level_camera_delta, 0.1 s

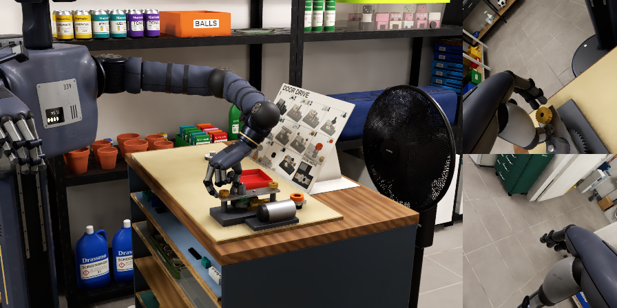R -373 284 910, 0 100 0, 82 0 -58, 96, tips 15 -12 123, 21 106 124, 4 106 125, -13 107 122, -28 104 102. L -18 496 1312, 0 100 0, 94 1 34, 31, tips 15 -24 124, 23 -70 125, 6 -70 125, -10 -41 66, -21 -39 60. Base. Camera 590, 0 29 96, 100 0 0

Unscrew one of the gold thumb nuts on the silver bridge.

R499500500500500500500 L499500500500556499499t500500500i500501500m500500500r500500500l500500500 B500500500
